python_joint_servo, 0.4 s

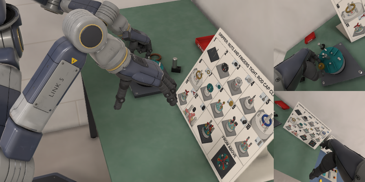R joints 90 71 -50 118 77 -99 15, 375 -380 327, 0 0 -100, 100 0 0, 96, tips 15 -12 123, 21 106 124, 4 106 125, -13 107 122, -28 104 102. L joints 40 50 -89 99 18 -80 66, 513 118 82, 0 -1 -100, -99 -14 0, 17, tips 15 -24 124, 15 -70 125, 6 -43 73, -10 -40 64, -21 -39 58. Torso joints 657. Base. Camera 199 -973 865, 20 74 -64, 96 -28 -2
right.servo_j([1.572, 1.237, -0.867, 2.059, 1.350, -1.720, 0.260])
right.gripper.move(0.096)
right.move_thumb(0.015, -0.012, 0.123)
right.move_index(0.021, 0.106, 0.124)
right.move_middle(0.004, 0.106, 0.125)
right.move_ring(-0.013, 0.107, 0.122)
right.move_little(-0.028, 0.104, 0.102)
left.servo_j([0.699, 0.878, -1.556, 1.720, 0.306, -1.389, 1.145])
left.gripper.move(0.017)
left.move_thumb(0.015, -0.024, 0.124)
left.move_index(0.015, -0.070, 0.125)
left.move_middle(0.006, -0.043, 0.073)
left.move_ring(-0.010, -0.040, 0.064)
left.move_little(-0.021, -0.039, 0.058)
torso.move(0.657)
base.move(0.000, 0.000, 0.000)

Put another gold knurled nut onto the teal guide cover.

right.servo_j([1.572, 1.238, -0.866, 2.060, 1.350, -1.721, 0.262])
left.servo_j([0.769, 0.916, -1.517, 1.755, 0.377, -1.388, 1.053])
left.gripper.move(0.021)
left.move_thumb(0.015, -0.022, 0.124)
left.move_index(0.015, -0.072, 0.125)
left.move_middle(0.006, -0.044, 0.074)
left.move_ring(-0.010, -0.040, 0.066)
left.move_little(-0.021, -0.039, 0.060)
